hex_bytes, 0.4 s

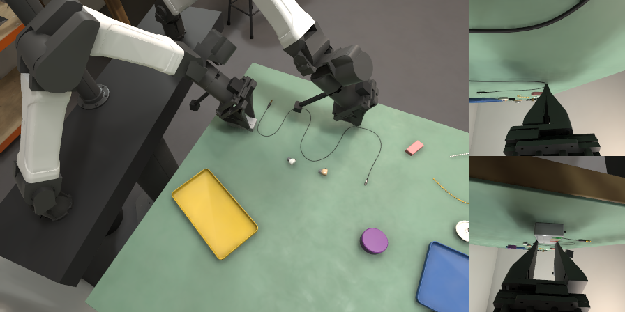R -21 643 473, 72 63 -29, 39 -2 92, 33. L 255 652 453, 72 67 -20, 26 0 97, 0. Camera 665, -8 87 49, 100 9 0

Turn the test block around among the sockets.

7226EF752733892752B238058027F180C81C804BF5
